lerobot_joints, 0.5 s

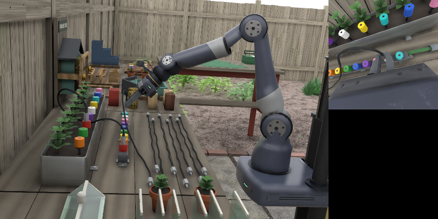R joints 21 25 89 35 28 -46, 613 -143 114, 71 2 -71, 1 -100 -2, 15. Torso joints 388. Base. Camera 626 1259 472, -11 -96 -26, -99 9 7
{"j1.pos": 20.5, "j2.pos": 25.0, "j3.pos": 88.7, "j4.pos": 34.9, "j5.pos": 28.0, "j6.pos": -46.1, "grip.pos": 14, "t1.pos": 387.8, "forward.pos": 0.0, "left.pos": 0.0, "turn_left.pos": 0.0}

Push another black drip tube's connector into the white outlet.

{"j1.pos": 20.3, "j2.pos": 26.3, "j3.pos": 88.5, "j4.pos": 36.2, "j5.pos": 27.0, "j6.pos": -47.1, "grip.pos": 0, "t1.pos": 387.8, "forward.pos": 0.0, "left.pos": -0.1, "turn_left.pos": 0.0}
